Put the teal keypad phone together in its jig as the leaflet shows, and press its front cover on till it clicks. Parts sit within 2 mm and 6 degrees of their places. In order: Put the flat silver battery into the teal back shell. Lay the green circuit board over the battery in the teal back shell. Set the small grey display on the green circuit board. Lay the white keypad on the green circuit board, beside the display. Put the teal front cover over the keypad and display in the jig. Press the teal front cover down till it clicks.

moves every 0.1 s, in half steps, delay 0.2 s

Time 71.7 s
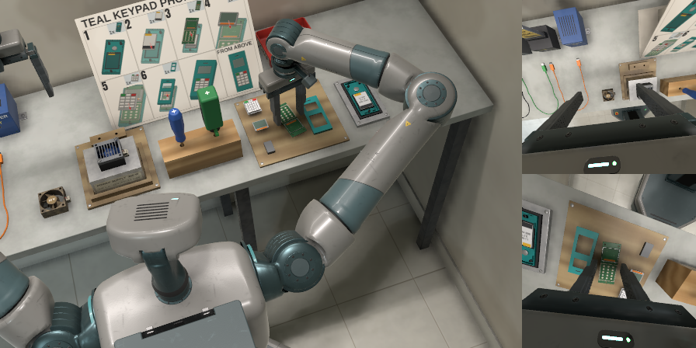C556 R498817506500600500412500453055e572756463 L351759478500600500595500531128e328711398

R499502498
hold
R498498499500500500483
hold
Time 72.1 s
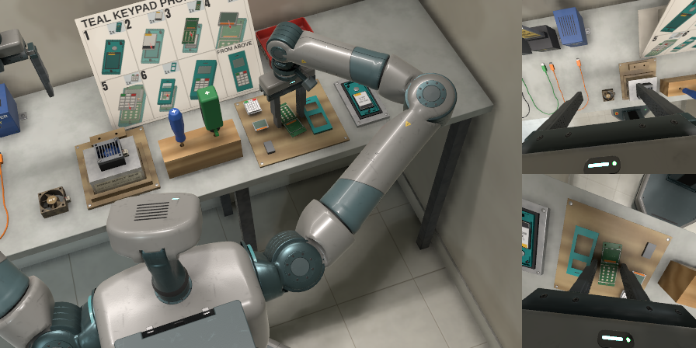C556 R499818506500600500412500453055e572757463 L351759478500600500595500531128e328711398

hold
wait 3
R513478501500476500500
R526462505500452500500
R545454512500420500500e517506485
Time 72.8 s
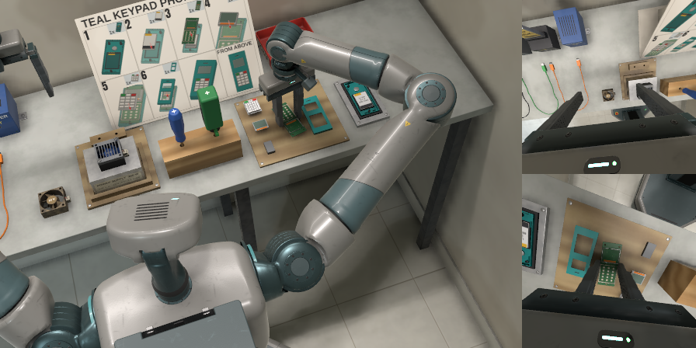C556 R498818506500600500412500452042e572757463 L351759478500600500595500531128e328711398

R557462517500398500500e520512484
R566472519500382500500e524518483
R568478520502376499500e523524485
R570484520501376498500e523526485
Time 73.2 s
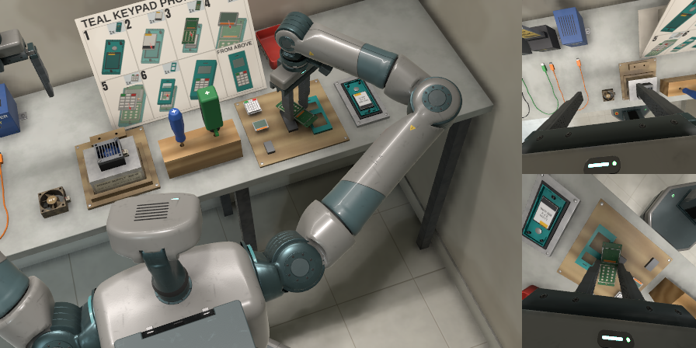C556 R506811509500600500444500417042e576759460 L351759478500600500595500531128e328711398

R568488520501376498500e521526486
R568492520499376498500e519524486
R566496521499378498500e519524486
R566498519500380500500e517522487
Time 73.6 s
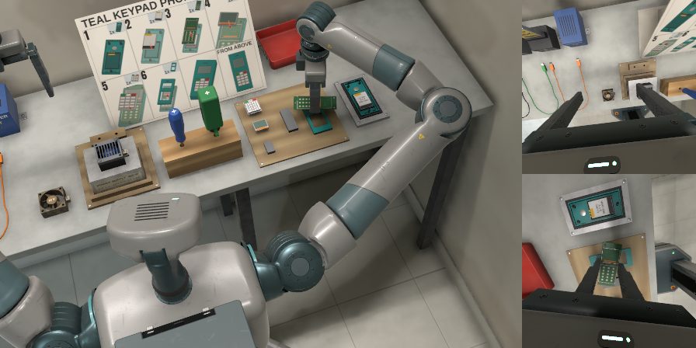C556 R518809512500600500514500401042e580763457 L351759478500600500595500531128e328711398

R566500519502380499500e517522487
R566502519502380499500e514520490
R564504519501380498500e512518490
R564510519501380498500e512518490
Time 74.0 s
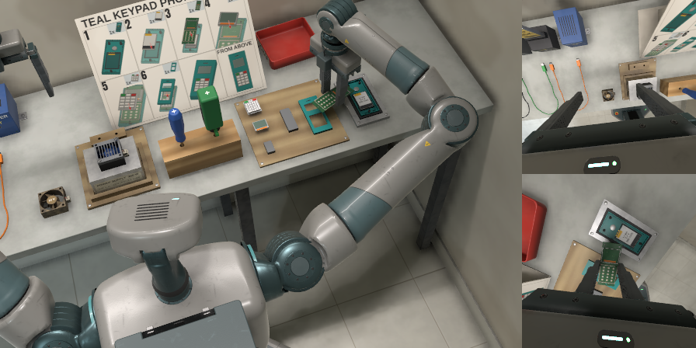C556 R530809516499600500575501434042e583767454 L351759478500600500595500531128e328711398

R564514519501380498500e512518490
R559522517499394498500
R548528514499412498500
R531526508500442500500
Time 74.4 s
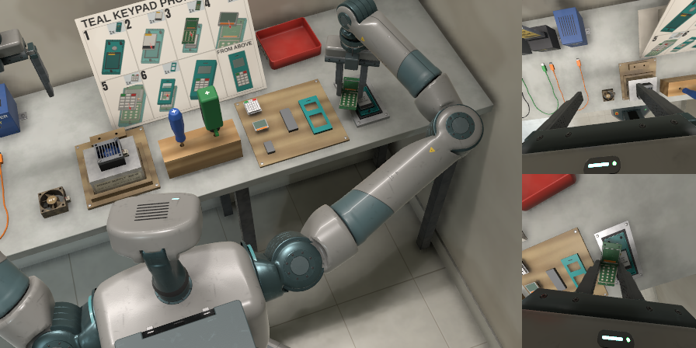C556 R541811520500600500600500498042e586771452 L351759478500600500595500531128e328711398

R516514504502468499500
hold
hold
hold
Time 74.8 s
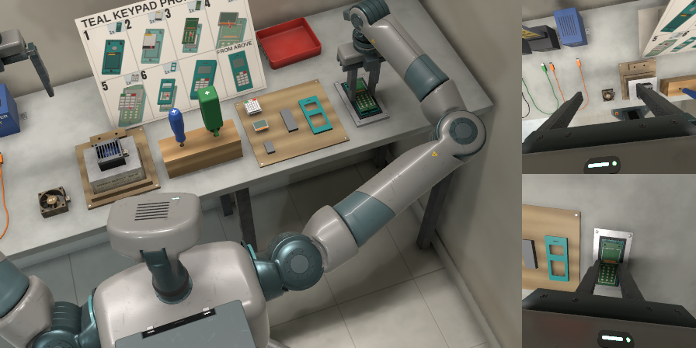C556 R546816522500600500595500530042e587773451 L351759478500600500595500531128e328711398

hold
R499500498
R498500499
R498502499
R498504499
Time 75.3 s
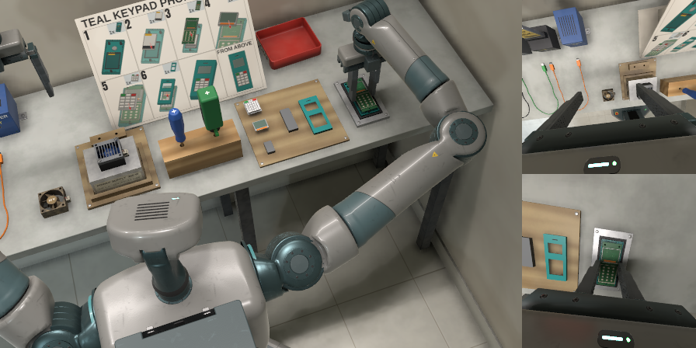C556 R546816522500600500595500531042e587773451 L351759478500600500595500531128e328711398

R499506498
R499508496
hold
hold
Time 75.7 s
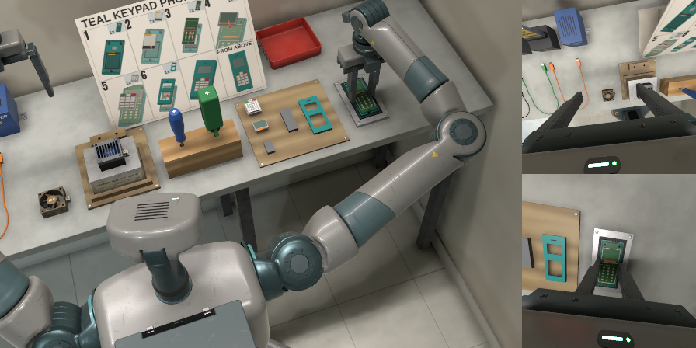C556 R546817522500600500595500531042e587774451 L351759478500600500595500531128e328711398

hold
R499500498500500500510
R499498498500500500509
hold
hold
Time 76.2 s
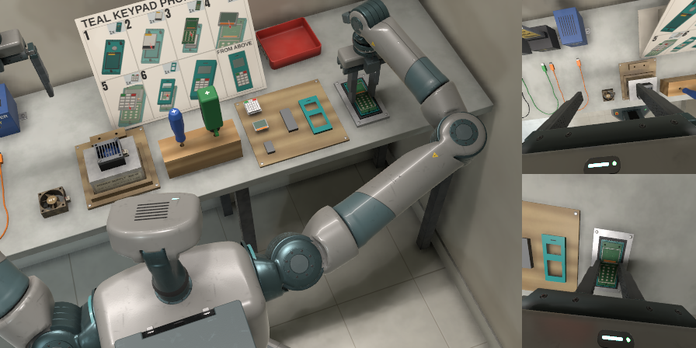C556 R546817522500600501595500531052e587774451 L351759478500600500595500531128e328711398

hold
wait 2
R474480489500500500509
R447464482
R413456471
